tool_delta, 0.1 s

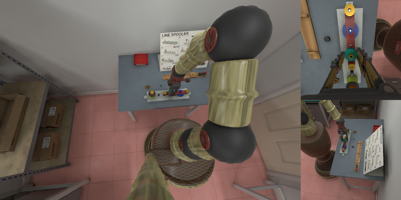R 163 834 391, 0 100 0, 10 0 -100, 41. Camera 904, 0 93 36, 100 0 0

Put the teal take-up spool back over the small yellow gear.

R500500501500500500514
